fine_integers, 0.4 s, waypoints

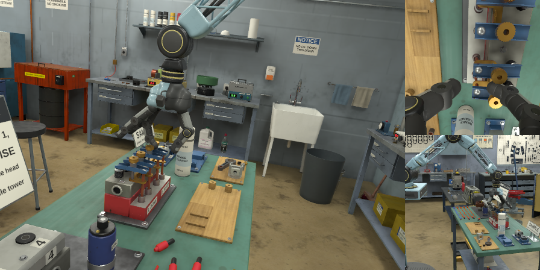R 780 -20 158, 2 0 -100, 98 20 1, 38, tips 0 -29 176, 30 125 157, 0 32 179, -30 122 159. Camera 391 674 415, 36 -89 -27, -91 -40 12
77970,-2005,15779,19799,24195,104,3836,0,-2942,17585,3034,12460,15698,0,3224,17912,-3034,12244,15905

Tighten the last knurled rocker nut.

80084,111,17781,15822,26995,45,3137,0,-3032,17511,3034,12460,15697,0,2580,17779,-3034,12554,15598
